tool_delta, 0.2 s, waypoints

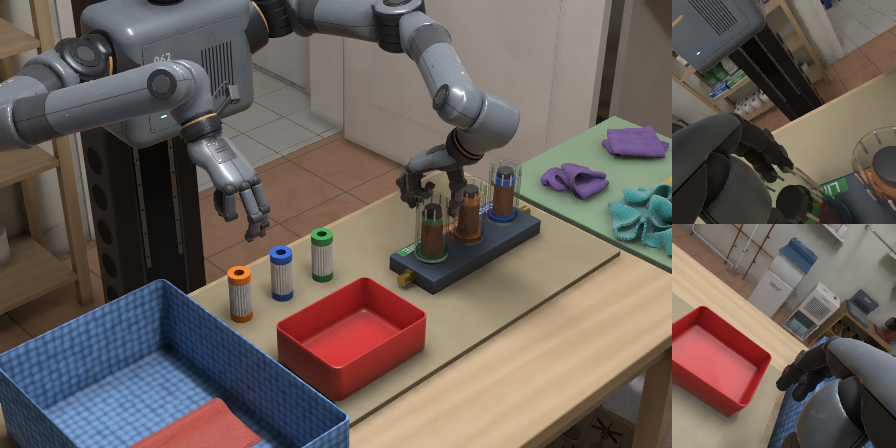R -154 919 1449, 0 100 -1, 65 0 -76, 66, tips 17 5 124, 27 87 125, 6 88 124, -13 40 67. L 160 1005 1633, 0 100 0, 84 0 -54, 54, tips 17 -10 124, 26 -79 125, 6 -81 124, -13 -40 66. Base. Camera 1990, 0 54 84, 100 1 0

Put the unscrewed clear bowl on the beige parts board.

R500500500t500500500i500500500m500500500r500500500 L500500500500500482482t501482498i500507499m500508499r500500498 B500500500
